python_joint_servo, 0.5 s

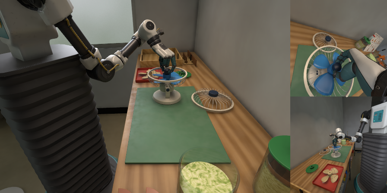R joints 19 3 95 -36 -107 74, 441 -356 178, 1 0 -100, 4 -100 0, 25, tips 16 27 124, 24 67 125, 7 67 125, -10 43 56, -22 41 51. Torso joints 433. Base. Camera -258 -802 490, 66 57 -49, 63 -77 -5
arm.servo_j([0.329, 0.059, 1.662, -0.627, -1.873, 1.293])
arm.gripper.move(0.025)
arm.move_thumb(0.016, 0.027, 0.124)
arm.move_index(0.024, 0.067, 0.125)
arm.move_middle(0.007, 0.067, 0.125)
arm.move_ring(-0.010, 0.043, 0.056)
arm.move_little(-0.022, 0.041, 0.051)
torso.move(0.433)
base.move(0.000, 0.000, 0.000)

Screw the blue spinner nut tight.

arm.servo_j([0.308, 0.068, 1.698, -0.600, -1.845, 1.220])
arm.gripper.move(0.030)
arm.move_thumb(0.016, 0.024, 0.124)
arm.move_index(0.024, 0.070, 0.125)
arm.move_middle(0.007, 0.070, 0.126)
arm.move_ring(-0.010, 0.044, 0.056)
arm.move_little(-0.021, 0.041, 0.051)
